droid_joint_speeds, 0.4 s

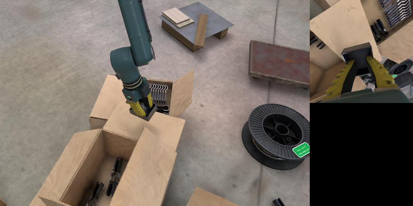R joints -76 -29 44 20 33 -26 -55, 33 149 288, -18 26 -95, -97 -23 12, 24. Torso joints 109. Base. Camera 459 551 1030, -49 -41 -77, -69 72 6

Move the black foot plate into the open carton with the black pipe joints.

[0.00, 0.00, 0.00, 0.00, 0.00, 0.00, 0.00, 0.48, 0.000, 0.028, 0.000, 0.000]
